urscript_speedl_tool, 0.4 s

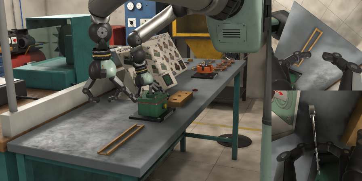R 50 495 1693, 22 97 -6, 96 -23 -16, 0, tips 0 -11 128, 23 95 135, 0 6 130, -23 92 138. L -118 331 1140, -1 100 0, -100 -1 -6, 24, tips 0 22 129, 23 -102 129, 0 -20 130, -23 -101 131. Base. Camera 511, -1 25 97, 100 4 0

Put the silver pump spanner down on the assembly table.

speedl(in_tool([-0.003, 0.020, -0.086, 0.00, 0.00, 0.00]), a=5) # right
rq_move(255) # right
set_thumb([0.000, 0.000, 0.000]) # right
set_index([0.000, -0.023, 0.013]) # right
set_middle([0.000, 0.000, 0.000]) # right
set_ring([0.000, -0.009, 0.006]) # right
speedl(in_tool([0.000, 0.000, 0.000, 0.00, 0.00, 0.00]), a=5) # left
rq_move(206) # left
set_thumb([0.000, 0.000, 0.000]) # left
set_index([0.000, 0.000, 0.000]) # left
set_middle([0.000, 0.000, 0.000]) # left
set_ring([0.000, 0.000, 0.000]) # left
set_base([0.000, 0.000, 0.000])
